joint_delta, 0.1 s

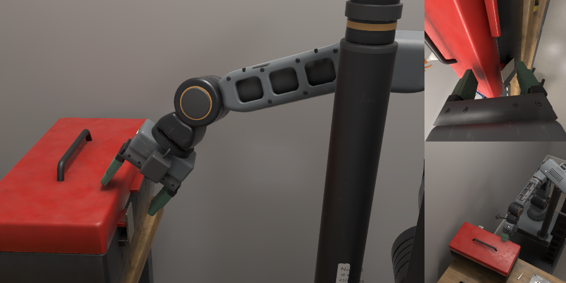R joints -81 -3 112 13 35 -110, 110 459 168, -3 61 -79, 4 -79 -61, 77. Torso joints 312. Camera -512 270 538, 91 9 -41, 10 -100 0

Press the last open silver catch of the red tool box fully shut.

R576461538559531392517
